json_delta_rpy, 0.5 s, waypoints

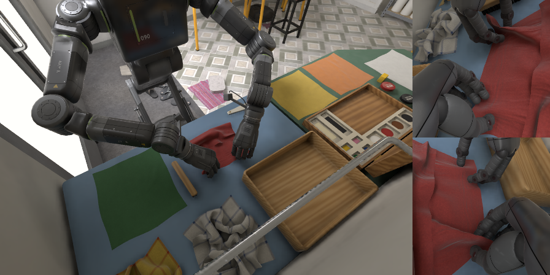R 537 -63 14, 0 1 -100, 57 82 1, 10, tips 16 37 123, 20 61 124, 4 64 124, -13 60 122, -28 62 109. L 545 78 15, 0 -1 -100, -58 82 0, 22, tips 15 -28 124, 21 -65 125, 4 -66 125, -12 -63 122, -28 -65 109. Base. Camera 824 -219 663, -50 28 -82, 52 85 -2

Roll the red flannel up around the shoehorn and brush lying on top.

{"right": {"position": {"x": 1.3, "y": 1.0, "z": -2.3}, "rotation": {"roll": -0.1, "pitch": 0.1, "yaw": 0.0}, "grip": 0.05, "thumb": {"thumb_x": -0.5, "thumb_y": 1.8, "thumb_z": 0.6}, "index": {"index_x": 0.0, "index_y": -2.0, "index_z": 0.5}, "middle": {"middle_x": 0.0, "middle_y": -2.9, "middle_z": 0.2}, "ring": {"ring_x": 0.0, "ring_y": -2.5, "ring_z": 0.0}, "little": {"little_x": 0.1, "little_y": -2.3, "little_z": 0.0}}, "left": {"position": {"x": 0.6, "y": -1.0, "z": -3.2}, "rotation": {"roll": 0.2, "pitch": 0.1, "yaw": -0.1}, "grip": 0.02, "thumb": {"thumb_x": 1.0, "thumb_y": -15.0, "thumb_z": -4.0}, "index": {"index_x": -0.7, "index_y": 7.1, "index_z": -1.8}, "middle": {"middle_x": 0.0, "middle_y": 4.2, "middle_z": -1.4}, "ring": {"ring_x": 0.0, "ring_y": 3.7, "ring_z": 0.0}, "little": {"little_x": 0.0, "little_y": 3.7, "little_z": 0.0}}, "base": {"forward": 0.2, "left": -0.2, "turn_left": 0.0}}
